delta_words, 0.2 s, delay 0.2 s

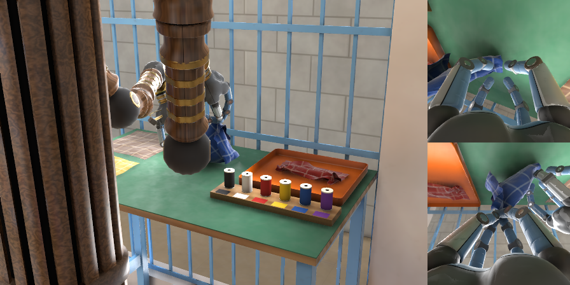R 7 450 1529, 27 85 45, -30 -37 88, 0, tips 0 -5 180, 12 1 177, 1 9 180, -12 2 179. L -105 585 1610, 35 93 -13, -91 31 -28, 41, tips 0 30 179, 30 0 179, 0 -30 178, -30 0 178. Base. Camera 618, -1 33 94, 100 2 0

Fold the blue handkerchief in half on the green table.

R up 1 open 1t500528481i469499476m499462470r537497472 L right 9 down 19 near 5 tipnear 1 close 1t500500500i501500500m500500500r500500500
